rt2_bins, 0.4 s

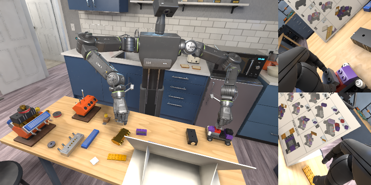R 563 -181 1042, 0 0 -100, 94 34 0, 18, tips 13 18 105, 13 60 105, 6 36 62, -9 34 55, -18 33 50. L 461 359 953, 0 0 -100, -97 25 0, 17, tips 12 -18 104, 12 -57 105, 5 -38 53, -8 -35 47, -18 -35 43. Base. Camera 1072 -106 1508, -86 -1 -51, -4 100 4

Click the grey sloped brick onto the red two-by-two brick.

0 128 128 128 128 128 128 199 128 128 128 128 128 128 128 128 128 128 128 128 128 128 128 128 128 123 128 128 128 248 128 128 128 128 128 128 128 128 128 128 128 128 128 128 128 128 128 128
